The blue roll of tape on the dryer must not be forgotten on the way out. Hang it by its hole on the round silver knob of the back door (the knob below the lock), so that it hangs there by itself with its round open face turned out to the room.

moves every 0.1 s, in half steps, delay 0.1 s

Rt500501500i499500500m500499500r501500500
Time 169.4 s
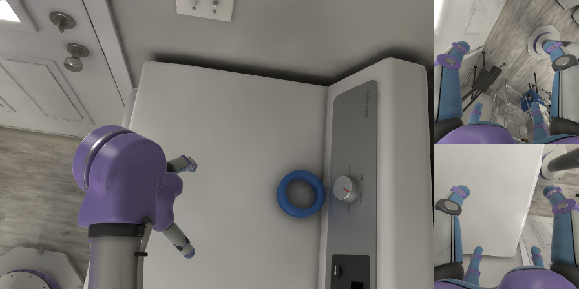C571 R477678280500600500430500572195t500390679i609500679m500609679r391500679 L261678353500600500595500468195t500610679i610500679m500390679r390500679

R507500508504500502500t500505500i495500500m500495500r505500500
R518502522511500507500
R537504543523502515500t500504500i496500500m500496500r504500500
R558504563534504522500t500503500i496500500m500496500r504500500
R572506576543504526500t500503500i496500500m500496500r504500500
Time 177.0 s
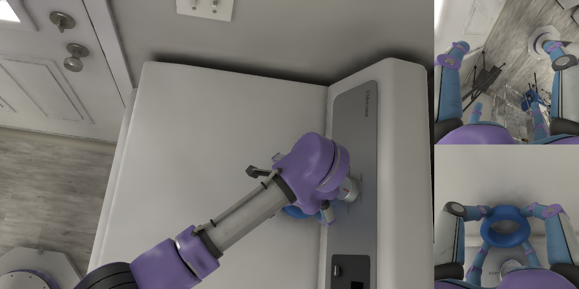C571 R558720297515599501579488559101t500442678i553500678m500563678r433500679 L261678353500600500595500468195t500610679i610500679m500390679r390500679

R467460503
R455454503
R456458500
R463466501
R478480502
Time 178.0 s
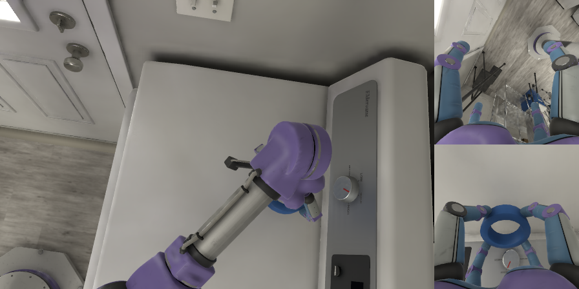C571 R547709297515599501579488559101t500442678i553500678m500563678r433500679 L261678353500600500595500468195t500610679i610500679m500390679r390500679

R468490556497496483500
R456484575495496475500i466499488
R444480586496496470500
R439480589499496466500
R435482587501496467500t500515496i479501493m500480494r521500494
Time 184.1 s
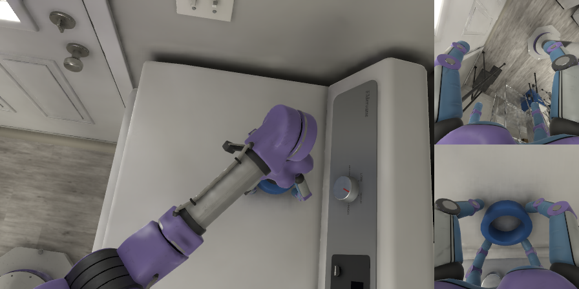C571 R548724311514599502579488560120t500425679i565500679m500565679r435500679 L261678353500600500595500468195t500610679i610500679m500390679r390500679

Rt500511500i501500500m500495500r505500500
Rt500512500m500501500r499500500
Rt500507501
Rt500507499i485500497m500485497r514500497
Rt500513497i472500494m499469492r528500493
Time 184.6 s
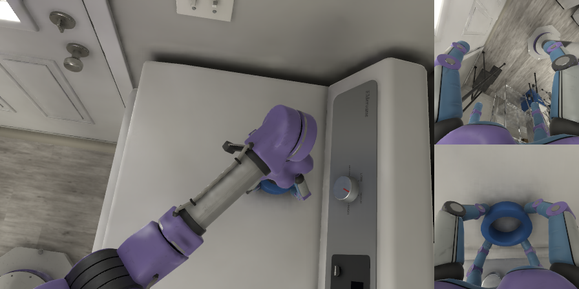C571 R548724310514599502579488560106t500438679i564500679m500563679r437500679 L261678353500600500595500468195t500610679i610500679m500390679r390500679

Rt500521494i464500490m499459487r538500489
Ri466501490m500462488r536501489
Ri467502490r536502489
Rr536503489
R498498501
R494488501m499464488
R488474503
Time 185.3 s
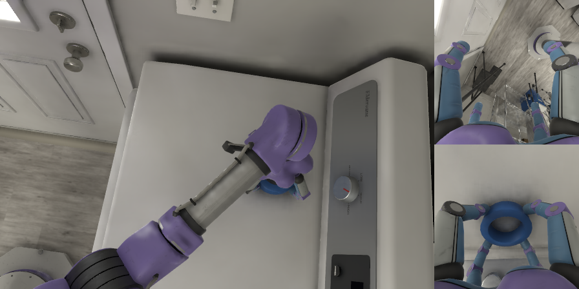C571 R547724311514599501579488560102t500438679i561499678m500560679r440499679 L261678353500600500595500468195t500610679i610500679m500390679r390500679

R482466501
R478466502i467503490
R468462500
R459454501
R457456502i467503490r536504489
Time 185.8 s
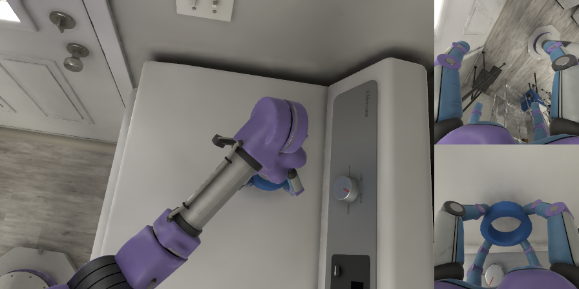C571 R540714311515599502579487560102t500438679i561500678m500560679r439499679 L261678353500600500595500468195t500610679i610500679m500390679r390500679

R464464502
R479480501
hold
hold
Ri467504490m499465489r536505489
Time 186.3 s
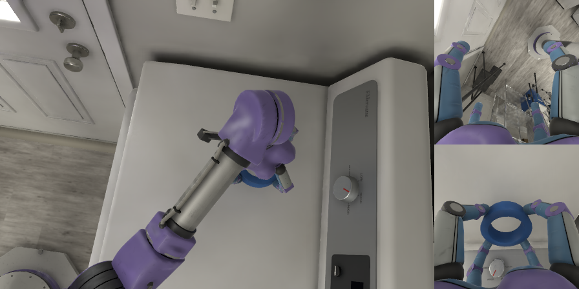C571 R535709311515599502579487560102t500438679i561500678m500560679r439499679 L261678353500600500595500468195t500610679i610500679m500390679r390500679

R499498503
R494496513500500496500
R486496527500498488500
R474492550499496479500
R463488568500494472500
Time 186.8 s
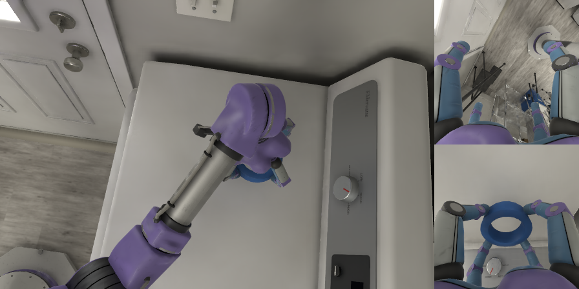C571 R533709315520598502578483561102t500438679i561500678m500560679r439500679 L261678353500600500595500468195t500610679i610500679m500390679r390500679

R454484580503494466500
R448482582504494463500
R442482578506494464500
R438480576509492464500
R436478568511492463500
